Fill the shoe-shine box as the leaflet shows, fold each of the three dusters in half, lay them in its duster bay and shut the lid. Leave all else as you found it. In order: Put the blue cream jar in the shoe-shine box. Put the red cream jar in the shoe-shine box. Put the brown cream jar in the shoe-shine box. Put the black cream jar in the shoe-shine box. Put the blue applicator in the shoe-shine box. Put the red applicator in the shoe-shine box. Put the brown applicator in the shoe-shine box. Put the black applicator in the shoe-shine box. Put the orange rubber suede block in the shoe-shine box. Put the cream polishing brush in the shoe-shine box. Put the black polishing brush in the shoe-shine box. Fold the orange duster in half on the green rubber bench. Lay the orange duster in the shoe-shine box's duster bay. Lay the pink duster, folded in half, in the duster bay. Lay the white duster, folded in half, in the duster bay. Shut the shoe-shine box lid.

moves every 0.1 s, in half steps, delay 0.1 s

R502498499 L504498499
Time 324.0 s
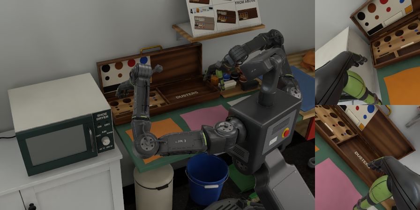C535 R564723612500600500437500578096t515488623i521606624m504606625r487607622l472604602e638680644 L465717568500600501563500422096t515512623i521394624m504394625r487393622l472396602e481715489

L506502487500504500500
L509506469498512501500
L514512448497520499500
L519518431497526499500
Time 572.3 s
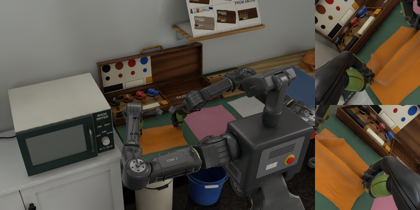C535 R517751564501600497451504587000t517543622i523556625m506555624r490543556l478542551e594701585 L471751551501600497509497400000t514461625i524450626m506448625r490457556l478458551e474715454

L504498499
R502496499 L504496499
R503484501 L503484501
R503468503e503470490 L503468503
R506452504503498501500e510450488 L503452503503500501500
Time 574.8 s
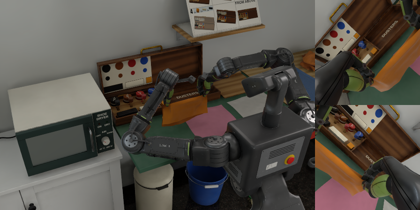C535 R551726594499600501445499584000t517543622i523556625m507555624r490543556l478542551e635684599 L505726577499600502515502401000t514461625i524450626m506448625r490457556l478458551e470726506

R549496539500496500500 L551496534500498500500e515484550
R549496539e532510505 L550498535500496500500e514476544
R549496539500498500500e556516507 L550498537e516474541
R549496539503498501500 L550496535502498499500
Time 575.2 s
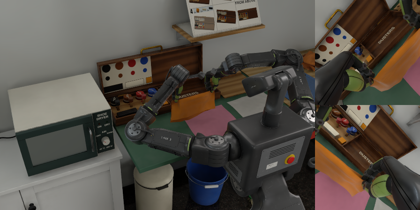C535 R561725602500600501444499583000t517543622i523556625m507555624r490543556l478542551e647687601 L516725585499600502517502402000t514461625i524450626m506448625r490457556l478458551e473721516

R547498540 L548496535502498499500
R540498543501498502500 L541496540503498501500
R532502546501498502500 L532502544503498501500
R522502552503500501500 L520504548504500500500
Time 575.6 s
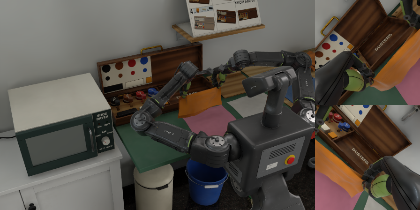C535 R570725612498600502442497582000t517543622i523556625m507555624r490543556l478542551e659690602 L525725594499600503519503402000t514461625i524450626m506448625r490457556l478458551e478718526

R514504554503500501500 L513504551504500500500
R506506555503500501500 L505506554
R502506555504500500500 L501506553504500500500
R497504544 L499506543
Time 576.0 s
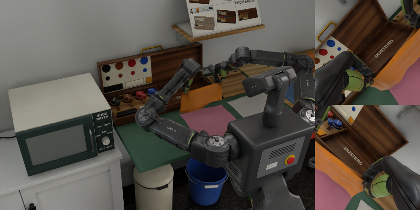C535 R572727625498600504442495581000t517543622i523556625m507555624r490543556l478542551e663695603 L527727607499600506519506402000t514461625i524450626m506448625r490457556l478458551e484718535

R499502530503500503500 L498504529
R501500513 L501500513503500501500
hold
L501496497
